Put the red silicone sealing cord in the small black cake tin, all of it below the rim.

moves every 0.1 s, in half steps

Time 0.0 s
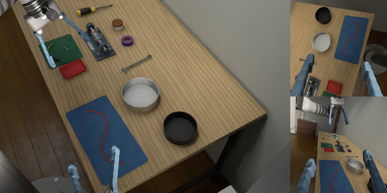C554 R464690335478507597588459523124e409725246 L440672418538592487423524441124e387652495

L500500500500500500496
L507506493498500499500
L518516483496502500486
L537534464491504499500
L557552444485506498478
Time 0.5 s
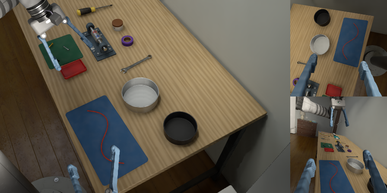C554 R464690335478507597588459523124e409725246 L444676415538591484422523442104e389654494

L569568428481506497500
L576578418477506495489
L576582413475506494500
L574584412475506494487
L570586412474508496500e528606452
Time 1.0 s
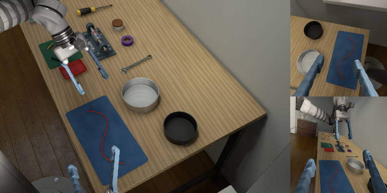C554 R464690335478507597588459523124e409725246 L458690400539587470420516442077e399670486

L564588410473508495487
L556592408473508495500
L547596407474506493486
L533600407474508493500
L518604407473508495490
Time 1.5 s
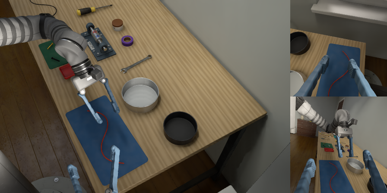C554 R464690335478507597588459523124e409725246 L470712379539578451417507445045e402692475

L511606412473508495500
L509608418475506494494
L511608426478506493500
L515606436482504495500e457584444
L515596450485504498500
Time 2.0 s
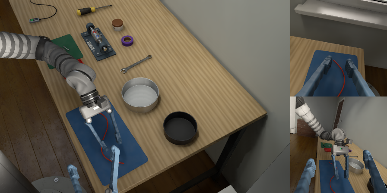C554 R464690335478507597589459523124e409725246 L472734363538567437414501449036e394712464

L514578464488502497500
L509554478
L506530490497500498497
hold
L501502498500500500497
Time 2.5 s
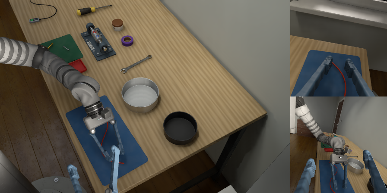C554 R464690335478507597589459523124e409725246 L474743359539564434414500450033e390719459

L500500500
hold
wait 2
L503512495500500500494
L506524490
L509538486
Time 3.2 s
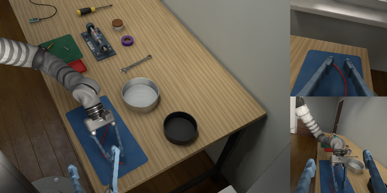C554 R464690335478507597589459523124e409725246 L475745358538564434414500450027e390719458

L509542486
L507542493
L503534495
L501522498
hold
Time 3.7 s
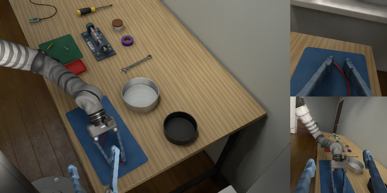C554 R464690335478507597588459523124e409725246 L476752357538564434414500450027e389722455

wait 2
L500504500500500500490
L500504500500500500490
L500504500500500500490
hold
L500504500500500500491
L500504500500500500491
L500504500500500500491
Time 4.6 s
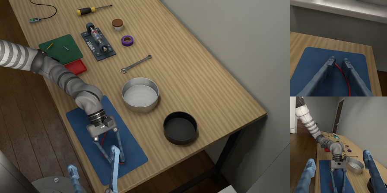C554 R464690335478507597588459523124e409725246 L476752357539564434414500450017e389722455

L500504500500500500491
hold
L500502500
L500502500502500501495
hold
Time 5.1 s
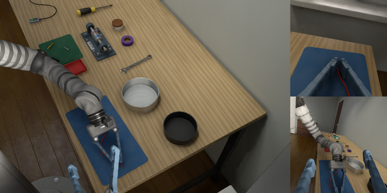C554 R464690335478507597589459523124e409725246 L476752357539564434414500450000e389722455

hold
hold
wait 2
L502476501498498499500
L501450503497496498500
L500418507493494496500
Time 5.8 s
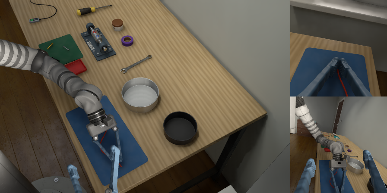C554 R464690335478507597589459523124e409725246 L476751357539564434414500449000e390721456

L500398512492492495500
L499384521490490494500
L501376529488488493500
L501374536488488493500
L499374542488490493500e501474532
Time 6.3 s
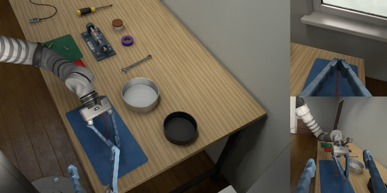C554 R464690335478507597589459523124e409725246 L476726362547557433418500442000e390717462

L500374552489490491500
L500374559489490491500
L501374567489488491500
L498374570488488493500
L500374571490490494500
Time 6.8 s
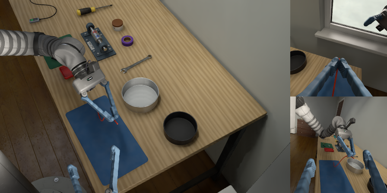C554 R464690335478507597589459523124e409725246 L476699374556549433423501436000e390710470

L503374570492492495500
L512374564493494496500
L521374556
L532380546e550434515
L546390536
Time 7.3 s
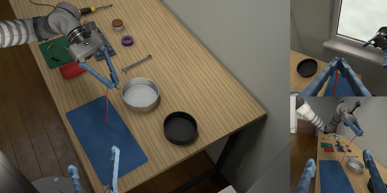C554 R464690335478507597589459523124e409725246 L478673387560544434426500432000e395697478

L559410526
L572434517
L586460507
L598482498
L610494491
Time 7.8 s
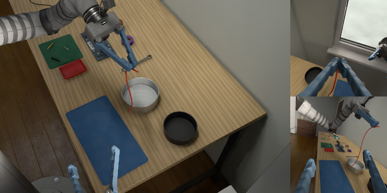C554 R464690335478507597588459523124e409725246 L494660391560544433426499433000e407686474

L619498488
L624500484499498497500e566480440
L625502482e568476434
L622502483e564474432
L618500482
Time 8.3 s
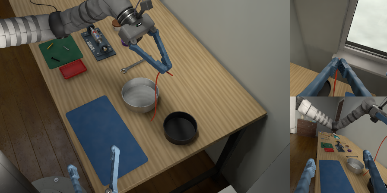C554 R464690335478507597588459523124e409725246 L519659388560544433426499433000e421681462

L607502485
L596502487
L582502490
L570502490
L555502492
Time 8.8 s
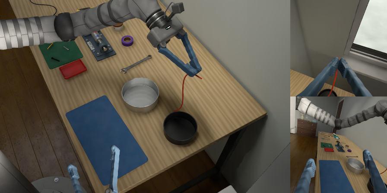C554 R464690335478507597588459523124e409725246 L539660385560544433426499433000e431673451

L542502493
L528500497
L517500499
L510500499
hold
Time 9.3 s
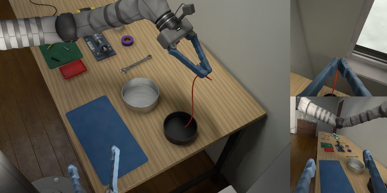C554 R464690335478507597588459523124e409725246 L544660384560544433426500433000e434670446

hold
hold
hold
hold
hold
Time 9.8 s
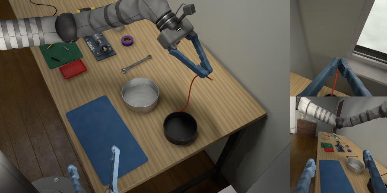C554 R464690335478507597589459523124e409725246 L545660384561544434426500432000e434670446

hold
hold
hold
hold
hold
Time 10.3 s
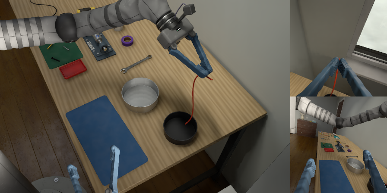C554 R464690335478507597589459523124e409725246 L545660384561544434426500432000e434670446

L499516513
L498536525
L501566536
L506586532
L514594504502500501500
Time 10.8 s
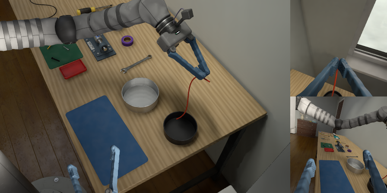C554 R464690335478507597588459523124e409725246 L545668389561544434426500432000e431675448

L522594473503500502500e504538464
L525584438504500505500
L529576421504500505500
L526576417506500506500
L520580420508500505500
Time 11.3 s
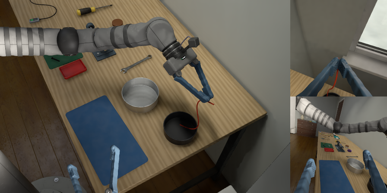C554 R464690335478507597588459523124e409725246 L550686378559547434426499433000e434680438

L503588436510500506500
L485594457510498506500
L462596485509498508500
L448594512507500507500e462566530
L446586541507500507500
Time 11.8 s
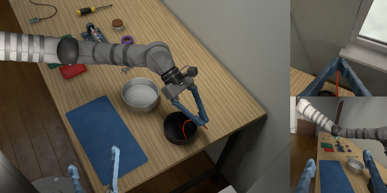C554 R464690335478507597588459523124e409725246 L547705370557554438426500432000e432688435

L453580563506500506500
L467576578506500506500
L479576586506502506500
L495580582507502507500
L507586575507502507500
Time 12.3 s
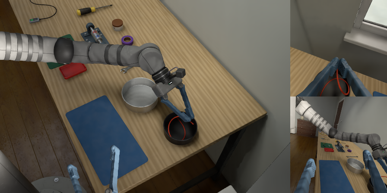C554 R464690335478507597589459522124e409725246 L540722386555559441426500432000e424695444

L512594555509500508500
L513600536509500508500
L508596514509500508500
L504588500507500507500
L503574495507498507500
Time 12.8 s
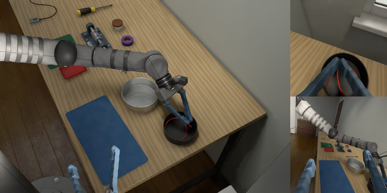C554 R464690335478507597589459523124e409725246 L542742393551565444426500433000e426696440

L503560492507498504500
L503538495
L501520498503500502500
hold
hold
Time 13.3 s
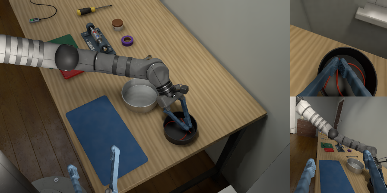C554 R464690335478507597588459523124e409725246 L542750392549568446426500433000e428696436

hold
hold
L501500498500500500514
hold
hold
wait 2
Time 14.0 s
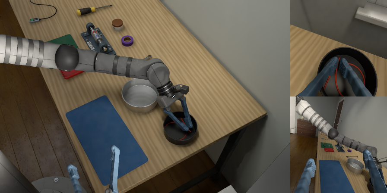C554 R464690335478507597589459523124e409725246 L542750392549568446426500433012e428695435

hold
L499490502
L494474506e493504515
L491450511500500500507
L486430515
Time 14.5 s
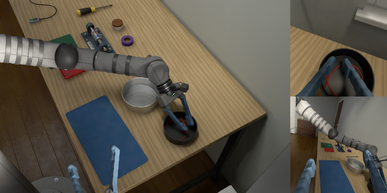C554 R464690335478507597589459523124e409725246 L542746392549568446426500433021e427696437

L482412522497500498540
L475396529495500497540
L469390535493500493540
L467386538491500492540
L467396534493502493540
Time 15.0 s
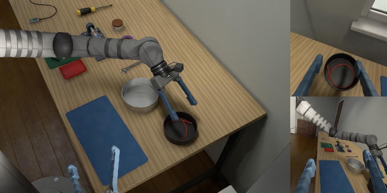C554 R464690335478507597589459523124e409725246 L536725398552565444427501432095e422694451

L475414529493502496529e481490542
L484442518495502497500e487494525
L492470509
hold
hold
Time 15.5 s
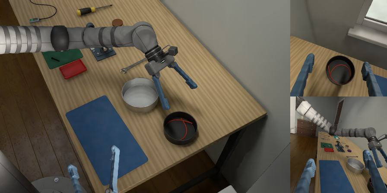C554 R464690335478507597589459523124e409725246 L533713402553562442426500433124e419692457

hold
hold
hold
hold
hold
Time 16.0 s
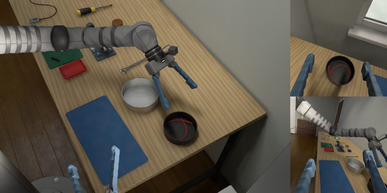C554 R464690335478507597588459523124e409725246 L533713402553562442426500433124e419692457

hold
hold
hold
hold
hold
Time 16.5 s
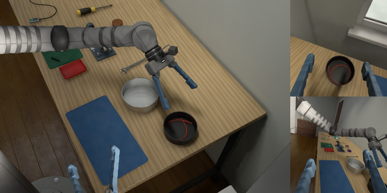C554 R464690335478507597588459523124e409725246 L533713402553562442426500433124e419692457

done
